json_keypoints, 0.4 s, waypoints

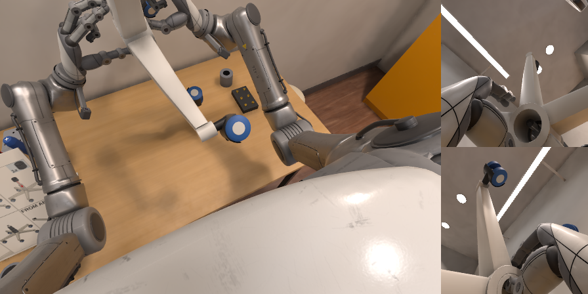R 591 -67 475, 0 100 0, 17 0 98, 11, tips 16 35 132, 21 58 132, 10 65 133, -11 46 60. L 601 -18 440, 4 -99 12, 14 -11 -98, 104, tips 9 10 133, 26 -113 135, 7 -112 135, -11 -43 71. Base. Camera 117 -30 732, 42 -21 -88, -44 -90 0
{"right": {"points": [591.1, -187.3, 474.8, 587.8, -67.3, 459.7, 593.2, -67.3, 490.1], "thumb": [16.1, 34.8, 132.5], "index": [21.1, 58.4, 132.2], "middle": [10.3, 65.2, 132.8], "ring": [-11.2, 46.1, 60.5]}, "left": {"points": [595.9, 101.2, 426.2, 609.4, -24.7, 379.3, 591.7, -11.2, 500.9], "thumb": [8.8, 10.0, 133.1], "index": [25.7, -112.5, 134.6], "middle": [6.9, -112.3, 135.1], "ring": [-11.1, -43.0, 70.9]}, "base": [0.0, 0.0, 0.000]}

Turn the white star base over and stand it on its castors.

{"right": {"points": [590.1, -186.9, 478.8, 587.8, -66.9, 468.2, 591.3, -66.8, 487.9], "thumb": [23.3, 83.0, 104.3], "index": [21.2, 41.6, 123.1], "middle": [5.6, 46.4, 122.5], "ring": [-11.1, 45.3, 60.9]}, "left": {"points": [595.8, 81.0, 428.9, 609.5, -44.7, 381.6, 591.7, -31.6, 503.3], "thumb": [9.0, 10.0, 133.0], "index": [26.1, -112.2, 134.4], "middle": [6.8, -112.5, 135.1], "ring": [-11.0, -43.1, 70.5]}}
